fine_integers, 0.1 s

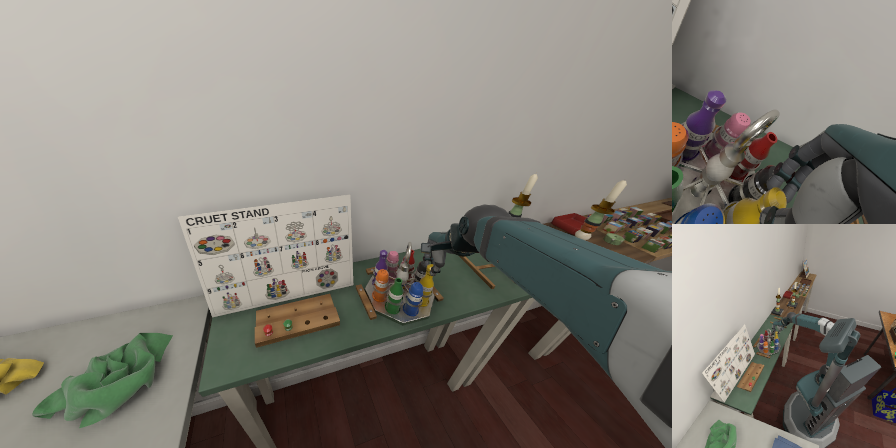R 516 187 150, 0 0 -100, 94 35 0, 14, tips 15 31 124, 24 61 125, 6 60 125. Base. Camera 19 214 571, 74 38 -55, 46 -89 0
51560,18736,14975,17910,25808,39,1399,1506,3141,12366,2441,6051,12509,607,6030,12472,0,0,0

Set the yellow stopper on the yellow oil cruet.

51558,18736,14985,17892,25839,69,1202,1505,3086,12367,2441,6105,12511,608,6086,12475,7,1,0
